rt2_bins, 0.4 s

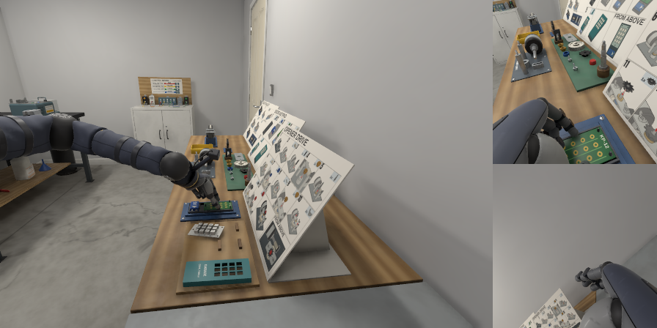R 434 -92 347, 5 100 6, 100 -5 4, 96, tips 15 -12 123, 21 106 124, 4 106 125, -13 107 122, -28 104 102. L 484 664 33, 46 11 -88, 22 -98 -1, 21, tips 15 -21 124, 15 -72 125, 7 -44 69, -10 -41 61, -21 -39 56. Camera 629 -11 409, -7 94 -34, 100 8 2

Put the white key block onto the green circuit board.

0 128 128 128 128 128 128 0 128 128 128 128 128 128 128 128 128 128 128 128 128 128 128 128 128 128 128 128 128 176 128 129 128 128 127 128 128 128 130 128 128 131 128 128 131
